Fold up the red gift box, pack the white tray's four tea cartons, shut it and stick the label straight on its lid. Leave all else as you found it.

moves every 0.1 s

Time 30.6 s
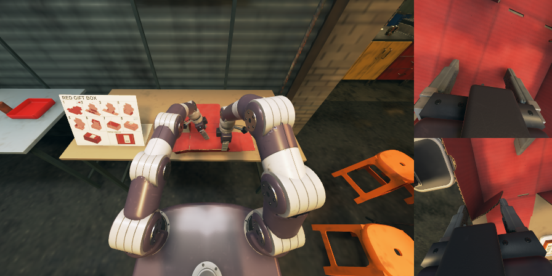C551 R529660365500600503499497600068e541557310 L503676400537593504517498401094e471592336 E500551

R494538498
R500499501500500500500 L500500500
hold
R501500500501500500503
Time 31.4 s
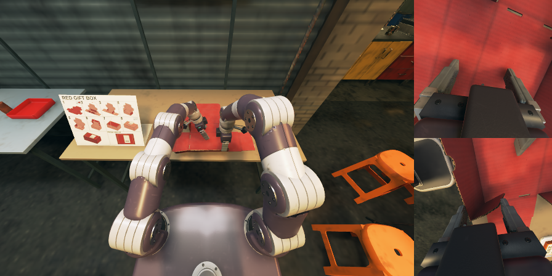C551 R529659364500600503499497600067e541558310 L503676399537593505517498401094e471591335 E500551

R500485499 L500487501509498504500
R500478499502505501500 L497475497512498507487
R500479500506516502500 L489459490511499509500
R499483504508525502500 L479452482506501511478
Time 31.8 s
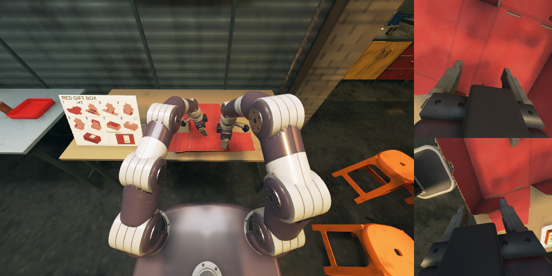C551 R529651365499600508516492598066e541553305 L500663397527594520518516403066e472576328 E500551

R496490509506528502500 L470458473499502511500
R493495513503529503505 L465468465494502511486
R490500516501529503500 L466478457493503510500
R489502517500528504500 L470487450494504509494
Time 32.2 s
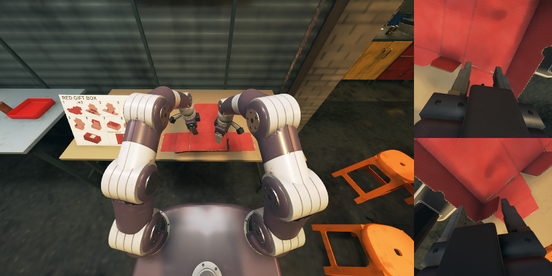C551 R527650370500599513552489585071e540554306 L488651384515598515513513402046e469560316 E500551

R490503517499529504500 L473493444496504508500
R491504518500529504503 L476497443498504507494
R492507521500529504500 L477499442498504507500
R493510523501529504500 L477505445497504506496
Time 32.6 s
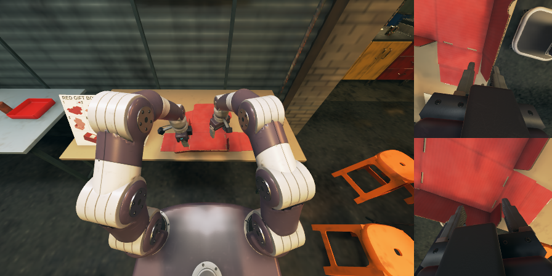C551 R523652380500599512587495550074e538560314 L476649357505599512505512401030e465548300 E500551

R495514525502529504500 L474515451496503506500
R497520526502528504500 L473528463496502505500
R498527526502527504500 L475542480496501503500
R498533521502522503500 L482547493496501501500
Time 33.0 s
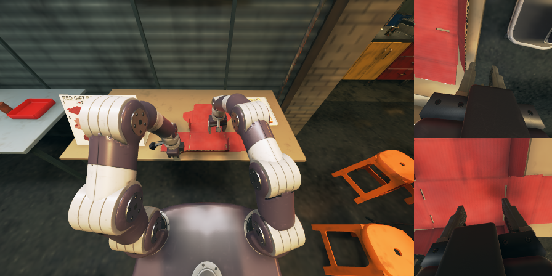C551 R521663392500599514599499510074e536571323 L465664345500600507501507400030e462548299 E500551

R499535512502513502500 L490541501
R500531504501505501500 L495529502
R500523500501501501500 L499513500500499501500
R500516499
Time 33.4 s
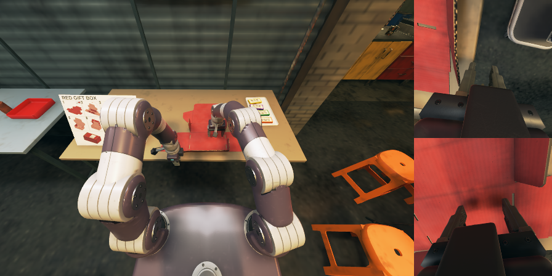C551 R521674393499599514600500502074e535580327 L464674345500600505501505400030e462556307 E500551

R501511499 L500499499500500500500
R501508499 L500499500
R500507499
R500509499
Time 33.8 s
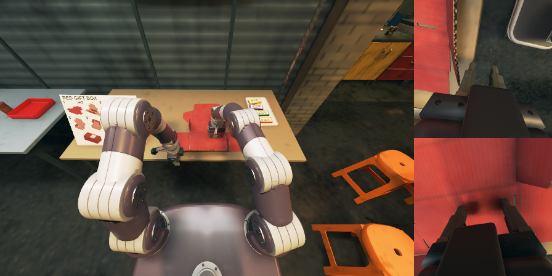C551 R521677394500599515600500502074e535582329 L464674346500600505501505400030e462556308 E500551

hold
hold
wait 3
L501499501
hold
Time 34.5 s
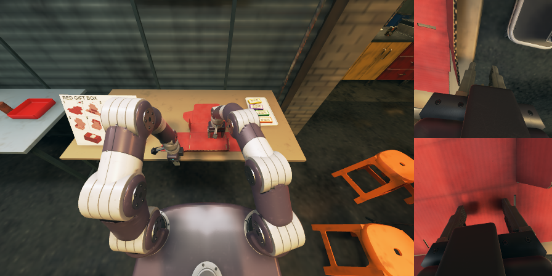C551 R521677394500599515600500502074e534582330 L464674346500600505501505400030e462556309 E500551

hold
hold
L499499501503500500540
L497499505506500500540
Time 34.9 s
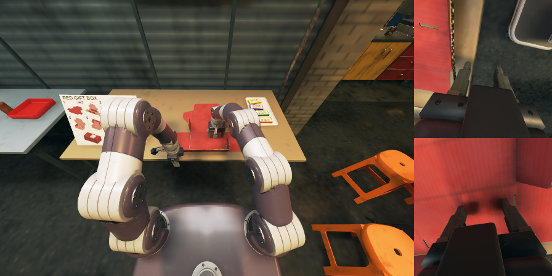C551 R521677394500599515600500502074e534582330 L463674347500600508501508400063e462556308 E500551

L498499519507500500534
L501499532506500500513
L510498535506500500500
L522498532506500500500
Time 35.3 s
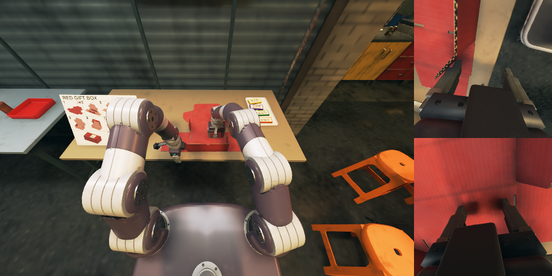C551 R521677394500599515600500502074e535582330 L466674359500599517501517401083e462558311 E500551

L535498522504500500500
L544498512502500500489
L544499504
L537500500500500500460
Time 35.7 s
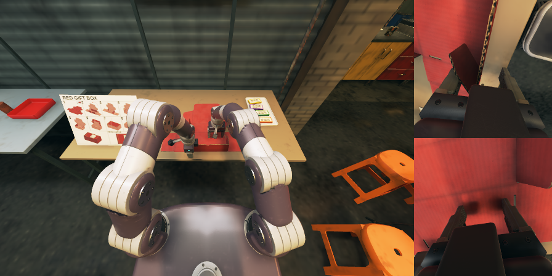C551 R521677394500599515600500502074e534582330 L483673364499598520502520402057e472561313 E500551

L524502501495500500464
L511502503490501499469
L504502503487501499500
L501502500487500499500
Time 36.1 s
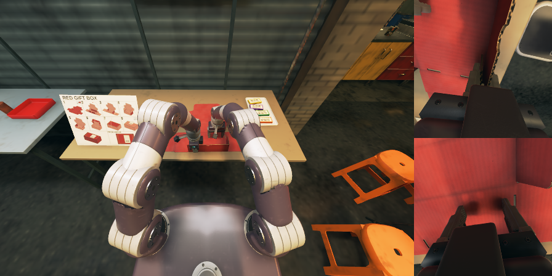C551 R521677394500599515600500502074e535582329 L488674365499600505502505400015e475564316 E500551

L501502499492500499500
L501502499497501500500
L501502498499501500500
hold
hold
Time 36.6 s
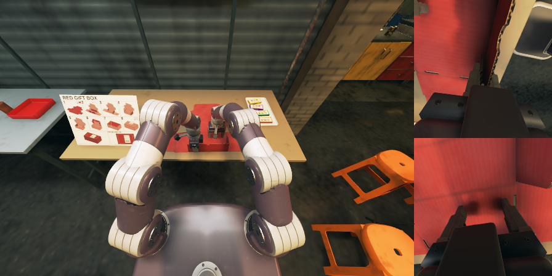C551 R521677394500599515600500502074e535582330 L488674365500600501502501400015e475566319 E500551

hold
hold
L501502498499501500515
hold
hold
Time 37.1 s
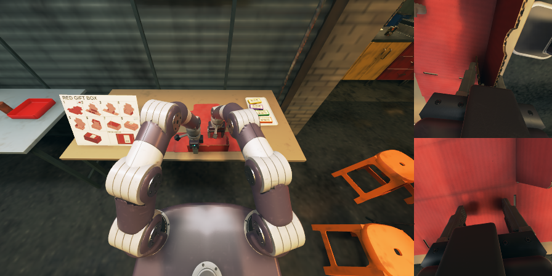C551 R521677394500599515600500502074e534582330 L488674365500600500501500400030e475566319 E500551

hold
L499498500500500500520
L496487501
L492473501500500500520
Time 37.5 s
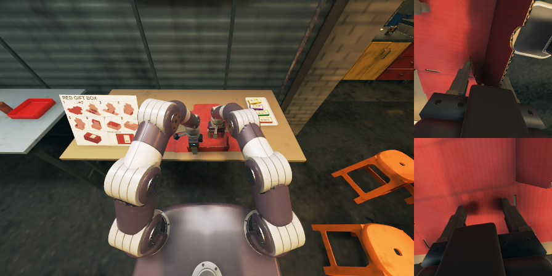C551 R521677394500599515600500502074e534582329 L487672365500600500501500400050e474565318 E500551

L490460500502500500500
R500507499 L490455499505498500495
R500496499 L495461499506489500500
R500482500501500501493 L500473502505480499492
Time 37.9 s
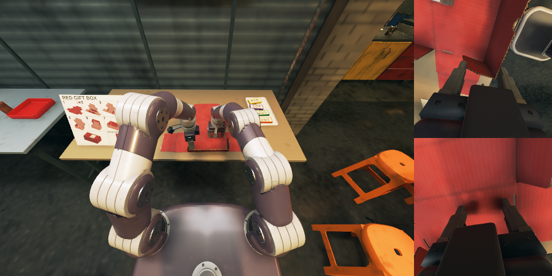C551 R521676394500599514600500502074e535582329 L484654364500600508513508401062e471554308 E500551

R502463505503500501500 L504481504504475498500
R504454508505500500478 L506486505502475498500
R508456520510500500500 L508493508501475498500
R512463532513500500477 L509499511499475498500
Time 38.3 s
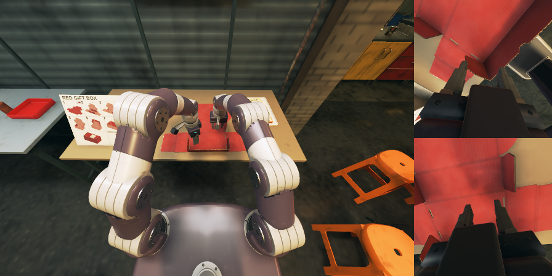C551 R524658401499597526600500502030e537573325 L487649368500599511549510414062e471552306 E500551

R516474541513500501500 L511501514499474498500
R519485544511500501486 L511502514499474497500
R520497544507500500500 L511503513499474497500
R520507541504500500495 L511504513500475497500
